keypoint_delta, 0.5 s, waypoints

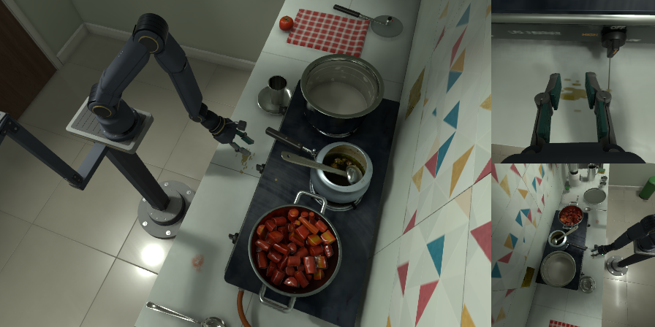R -50 1012 579, 63 77 -12, -25 5 -97, 34. Camera 1093, -5 89 45, 100 6 0

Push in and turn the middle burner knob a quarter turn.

R503519454501502474490496477
